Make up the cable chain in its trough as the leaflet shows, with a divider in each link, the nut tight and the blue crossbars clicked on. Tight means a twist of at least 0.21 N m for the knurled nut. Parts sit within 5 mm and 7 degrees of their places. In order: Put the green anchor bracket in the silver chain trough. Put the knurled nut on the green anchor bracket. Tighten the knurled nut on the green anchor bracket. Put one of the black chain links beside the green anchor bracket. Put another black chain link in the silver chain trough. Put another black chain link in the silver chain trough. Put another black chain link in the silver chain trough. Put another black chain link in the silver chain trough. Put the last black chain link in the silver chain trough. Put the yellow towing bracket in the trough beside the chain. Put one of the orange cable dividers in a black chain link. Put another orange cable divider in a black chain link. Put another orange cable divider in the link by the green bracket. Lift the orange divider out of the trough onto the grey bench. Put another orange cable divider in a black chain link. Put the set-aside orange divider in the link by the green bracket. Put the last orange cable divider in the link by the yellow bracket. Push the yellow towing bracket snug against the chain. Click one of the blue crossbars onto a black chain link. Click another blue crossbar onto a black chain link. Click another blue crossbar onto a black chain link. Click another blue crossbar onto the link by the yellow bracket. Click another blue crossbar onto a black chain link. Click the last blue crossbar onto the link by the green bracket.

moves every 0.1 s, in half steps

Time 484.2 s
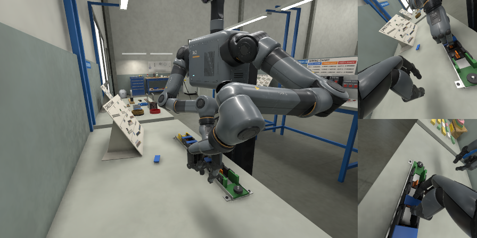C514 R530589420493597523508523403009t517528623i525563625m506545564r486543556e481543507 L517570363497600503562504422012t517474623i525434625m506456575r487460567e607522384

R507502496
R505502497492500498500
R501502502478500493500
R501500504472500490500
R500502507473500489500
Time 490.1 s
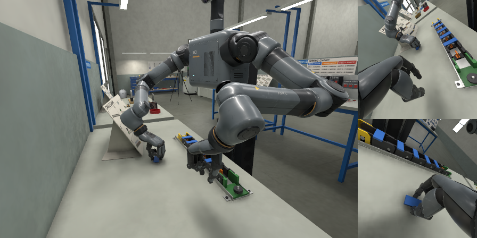C514 R471597440500600503598501479010t516527624i525563625m506544574r487540566e449516521 L517570363497600503562504422012t517474623i525434625m506456575r487460567e607522384

R505460497500502500500t502518494i498483493m500500497r500500497
R528444484502510503500t503519495i498482494m500500497r500500497
R555438470506520508500t504518495m500500497r500500497
R583450456508532509500m500500497r500500497
R606466443510542510500i498482493m500500497r500500497
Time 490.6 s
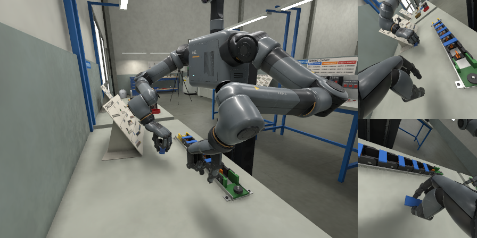C514 R481584434495600507593507465008t515528623i525563625m506544569r487540561e447513520 L517570363497600503562504422012t517474623i525434625m506456575r487460567e607522384

R614480437510548510500
R613488438510554508500t505518495m500500497r500501497
R613492438509560506500
R612494436508564504500t506518495m500500497
R612496436509568503500m500501498r500501499
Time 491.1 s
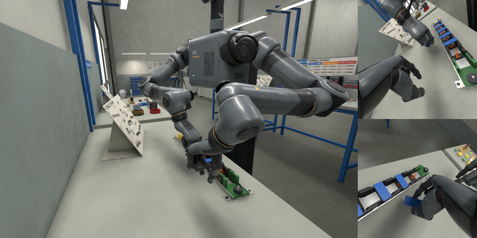C514 R512581417493597522562521424009t515528623i525562625m506544565r487541558e457522501 L517570363497600503562504422012t517474623i525434625m506456575r487460567e607522384

R612498436508572502500
R597506444508568502500
R578516454507558500500e567516445
R545526474503534501500e529492461
R514530493498512501500e501484480
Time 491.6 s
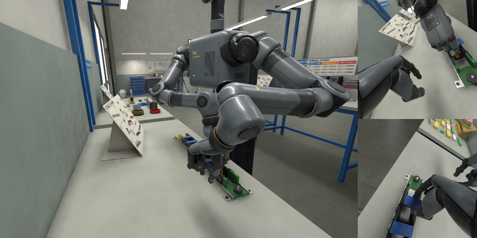C514 R535584403504595530513529405009t516528623i525562625m506545564r487542557e475528485 L517570363497600503562504422012t517474623i525434625m506456575r487460567e607522384

R498522501e493490493
hold
hold
hold
hold
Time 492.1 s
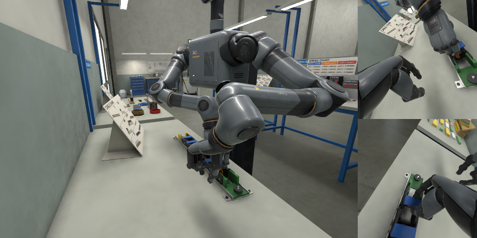C514 R535586403504596529512528405009t516528623i525562625m506545564r487542557e474527484 L517570363497600503562504422012t517474623i525434625m506456575r487460567e607522384

R503498501497504499500
R504498502497508499500
R504502502497506499500
R501508502
R500510500e498496497
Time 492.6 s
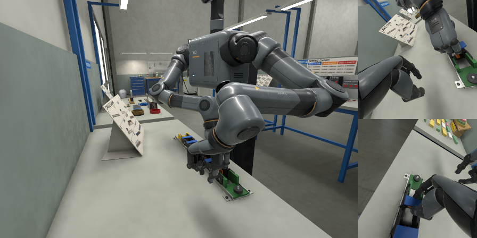C514 R536587404506596526509526404009t516528623i525562625m506545564r487542557e475528485 L517570363497600503562504422012t517474623i525434625m506456575r487460567e607522384

R500508500e493488490
R500504500e493486490
R500504500e494488492
Re497492495
R501502502
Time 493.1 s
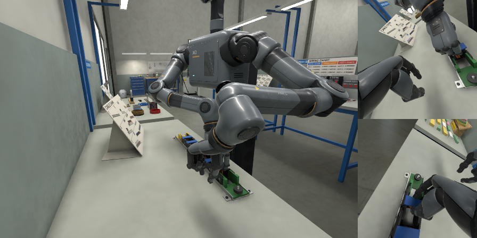C514 R536589403506596526508526404009t516528623i525562625m506545564r487542557e473525483 L517570363497600503562504422012t517474623i525434625m506456575r487460567e607522384

R500504500
hold
R500502500
R500504500
hold
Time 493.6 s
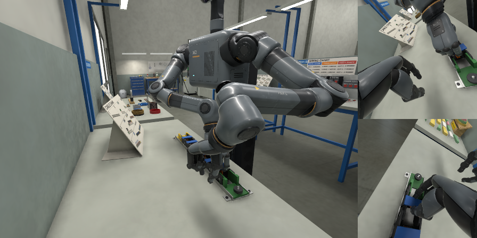C514 R536590403506596526508526404009t516528623i525562625m506545564r487542557e473525483 L517570363497600503562504422012t517474623i525434625m506456575r487460567e607522384

R500500500
hold
R500500500
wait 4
R498498501
R496498501
R493498500
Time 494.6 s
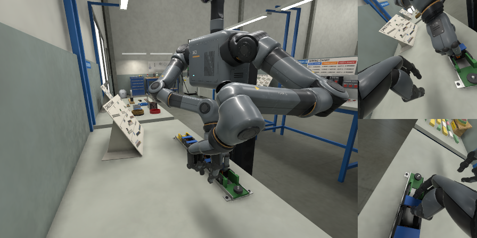C514 R535589403506596526508526404009t516528623i525562625m506545564r487542557e473525483 L517570363497600503562504422012t517474623i525434625m506456575r487460567e607522384

R492498498
R496500498499498506500
R500502500496498512500
R504502502494498516500
R506504501495498518500
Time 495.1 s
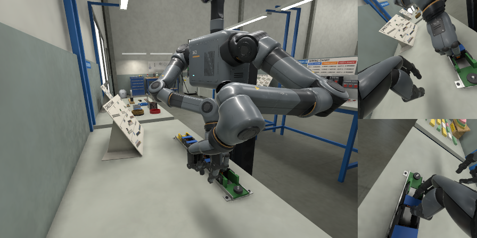C514 R534589403498597524508524403009t517528623i525562625m506545564r487542557e474524482 L517570363497600503562504422012t517474623i525434625m506456575r487460567e607522384

R506502498496498512500
R505502497
R504500499491500497500
R502500503478500493500
R499500506472500490500
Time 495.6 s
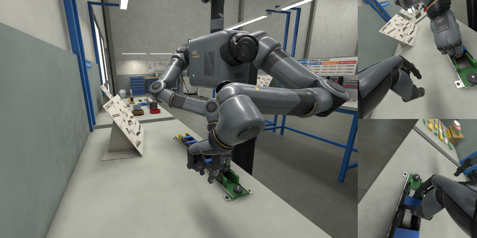C514 R535590403495599515508515401010t516528624i525562625m506545564r487542557e474526484 L517570363497600503562504422012t517474623i525434625m506456575r487460567e607522384

R499502506473500489500
R499504506483500492500
R499506506493500497500
R501506504
R501506502
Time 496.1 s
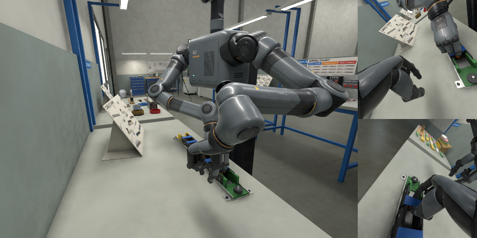C514 R535591403500600501508501400010t516528624i525562625m506545564r487542557e471529491 L517570363497600503562504422012t517474623i525434625m506456575r487460567e607522384

R499508503t506519495r500501499
R499510503
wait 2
Rt505516495i499483493
R501506502t502507499i499492498
Rt500499500i500500501
R501500502i500501500e495494496
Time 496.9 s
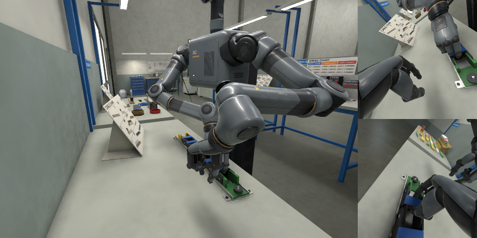C514 R535591403500600501508501400011t516527624i525564625m506545564r486543556e471529491 L517570363497600503562504422012t517474623i525434625m506456575r487460567e607522384

R499478503t500498500i500501500
R498452501t500498500i500501499
R498438501t500496500i500503500
R499438503t501492500i501509500m500499505r500498504
R501440502t500487500i501514500m500500506r500497506
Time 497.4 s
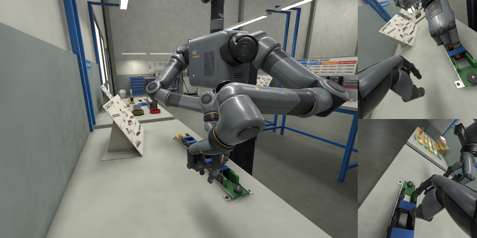C514 R535579404500600501508501400018t516522624i525569625m506545565r486542557e468526490 L517570363497600503562504422012t517474623i525434625m506456575r487460567e607522384

R500440500t500490500m500500506r500498507e487478487
R500440500m500500506r500499506e485476486
R500444500r500500504e485468481
R501464502m500499503r500500503e488474486
Re496490493
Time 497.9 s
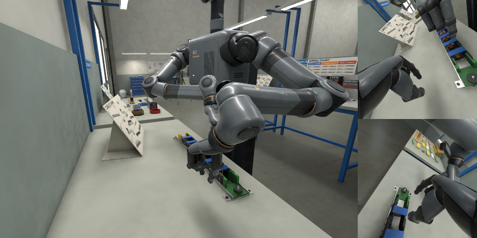C514 R535565404500600501508501400033t516512624i527580625m506544574r487540566e464519486 L517570363497600503562504422012t517474623i525434625m506456575r487460567e607522384

Rm500500501
hold
hold
hold
hold
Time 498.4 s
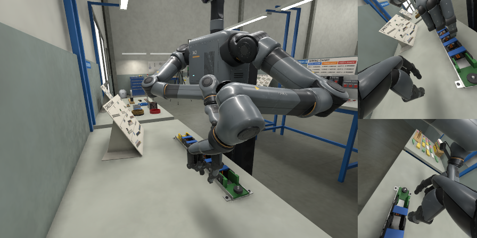C514 R535565404500600501508501400033t516512624i527580625m506544575r487540567e464519486 L517570363497600503562504422012t517474623i525434625m506456575r487460567e607522384

R500500500
hold
hold
hold
hold
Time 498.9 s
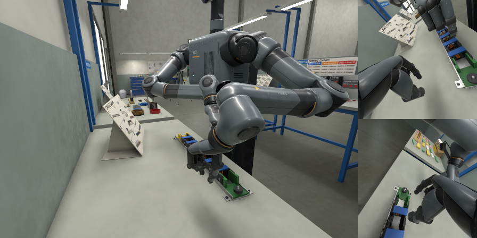C514 R535565404500600501508501400033t516512624i527580625m506544575r487540567e464519486 L517570363497600503562504422012t517474623i525434625m506456575r487460567e607522384

done
